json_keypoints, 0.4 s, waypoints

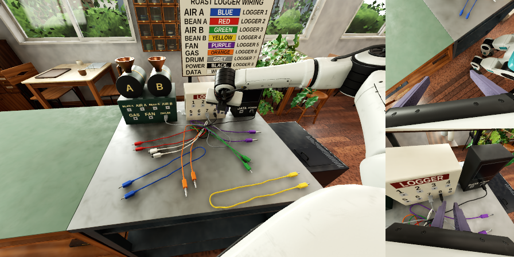R 560 -435 946, 43 -44 -79, -72 -69 -1, 23. L 327 392 1021, 16 -20 -97, -77 -64 0, 128. Base. Head -29 40. Camera 144 -41 1302, 67 -37 -64, -49 -87 0
{"right": {"points": [507.6, -382.4, 1040.7, 575.0, -420.5, 946.5, 544.2, -450.2, 946.2]}, "left": {"points": [307.3, 416.5, 1136.7, 270.1, 345.2, 1020.9, 383.9, 439.8, 1020.7]}, "base": [0.0, 0.0, 0.000], "head": [-0.506, 0.700]}

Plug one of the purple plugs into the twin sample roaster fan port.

{"right": {"points": [502.0, -384.3, 1054.3, 548.4, -446.7, 959.9, 503.0, -461.8, 959.7]}, "left": {"points": [307.4, 416.6, 1136.9, 270.2, 345.3, 1021.1, 384.1, 439.8, 1020.9]}, "base": [-0.1, 0.0, 0.000]}
